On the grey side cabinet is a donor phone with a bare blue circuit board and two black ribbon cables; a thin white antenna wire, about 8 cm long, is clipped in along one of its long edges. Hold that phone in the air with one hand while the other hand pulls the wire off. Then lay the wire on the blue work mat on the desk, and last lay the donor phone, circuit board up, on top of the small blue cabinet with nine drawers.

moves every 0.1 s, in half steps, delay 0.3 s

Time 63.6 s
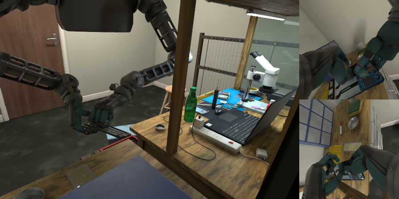C523 R457587392594522475467567434000t521543623i520557626m503550624r489544619e361512380 L460586383478589460542545579001t518464606i518441608m506456574r490460566e540539488

hold
hold
L500500500
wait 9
L500502500
hold
hold
hold
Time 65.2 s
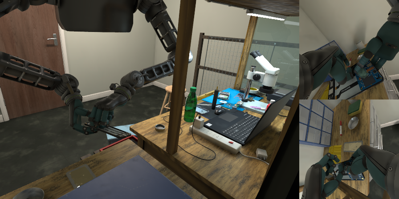C523 R457587392594522475467567434000t521543623i520557626m503550624r489544619e361512380 L460585384478589460542545579001t518464606i518441608m506456574r490460566e541539488

L499498498
hold
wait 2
Lt500496500i500505500
hold
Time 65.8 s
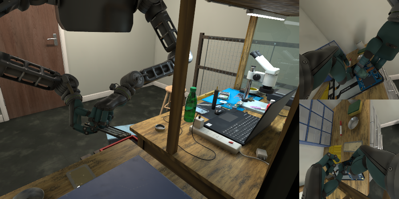C523 R457587392594522475467567434000t521543623i520557626m503550624r489544619e361512380 L460585383478589460542545579001t518464606i518441608m506456574r490460566e540539488

Lt500501500
Lt500501500i500503500
Lt500498498i500502499m500500499
Lt501492496i501506496m500500497r500500497
Lt501488494i502509494
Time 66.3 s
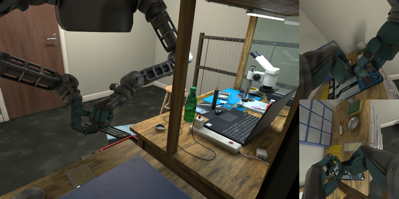C523 R457587392594521475467567434000t521543623i520557626m503550624r489544619e361512380 L460586383478589460542545579000t518463607i519445608m506456574r490460566e540539488

Lt501489494i502509495m500500497r500500497
Lm500500497r500500497
L500498500498500501500t501490495m500500497
L500496500497500499500i502508495m500500497r500500497
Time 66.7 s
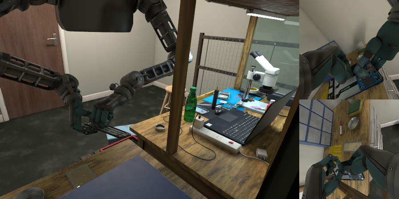C523 R457587392594521475467567434000t521543623i520557626m503550624r489545619e361512380 L460586383478589460542545579000t518460605i520449606m506456572r490459564e540539488

L501496502493498497500t502489494m500500497r500499497
L499496503492498495500i502509495m500500497
L499496506491496496500m500500497r500499497
L501494502490496495500t501489494m500500497r500499498
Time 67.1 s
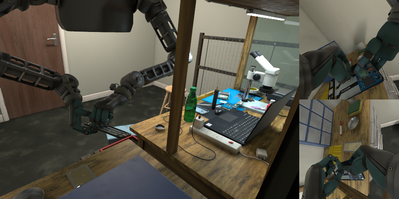C523 R457587392594521475467568434000t521543623i520557626m503550624r489544619e361513380 L460585383478589459542546578000t518459605i519449606m507456568r490459560e540540489

L501498502490496495500m500499498r500499498
L501498502m500499498r500499499
Lt502490495i502508495m500499498r500499498
Lt501496497i501503498m500499497r500499498
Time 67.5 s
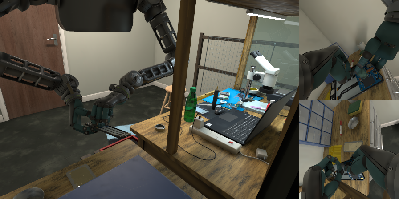C523 R457587392594522475467568434000t521543623i520557626m503550624r489544619e361513380 L460584384482586453542550576000t518459606i519449607m507456564r490458557e537543493

Lt500499499i501500500m500500499r500499499
Lm500501503r500501502
L502504499500504507500t500499499m500501505r500502504
L503506498500506514500t500499499m500501505r500502504
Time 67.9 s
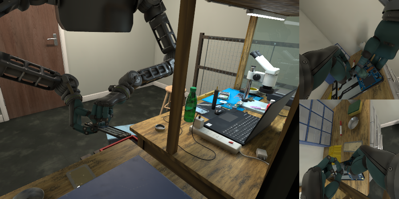C523 R457587392594521475467567434000t521543623i520557626m503550624r489544619e361512380 L460584384483585451542552575000t518459606i519449607m507455562r490457555e536544495

L506506499500506514500i499501499r500501503
L503506501500504512500m500500502r500500502
hold
Lr500500501
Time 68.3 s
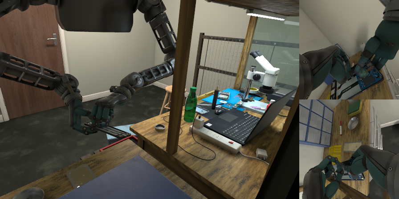C523 R457587392594522475467567434000t521543623i520557626m503550624r489544619e361512380 L460584384478584451541554574000t517460606i520448607m507456566r490458558e537543495

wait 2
L499502498m500500501
L499504498r500500501
L499504498i500501500m500500502
L499502498t500499500
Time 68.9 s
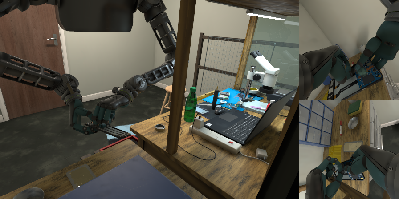C523 R457587392594522475467567434000t521543623i520557626m503550624r489544619e361512380 L461585384473583451539555573000t517460606i519448607m507456567r490459560e538543495

hold
hold
L500502500495500503500r500501501
L500502500492500505500t500498500i500502500
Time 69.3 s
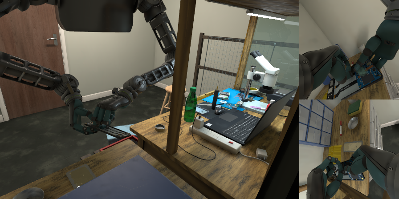C523 R457587392594522475467568434000t521543623i520557626m503550624r489544619e361512380 L460586384473583451539555573000t517460606i519448607m507456569r490459561e537543495

L499504503490500506500
L501502502489500505500
L500502500492500503500
L500502500
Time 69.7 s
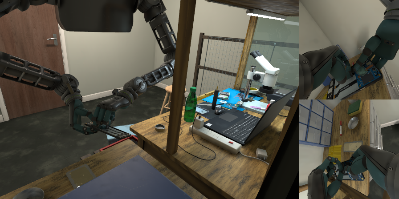C523 R457587392594522475467568434000t521543623i520557626m503550624r489544619e361512380 L460586383472581449538558572000t517460606i519448608m507456569r490459562e536544497

hold
hold
L501502502
hold
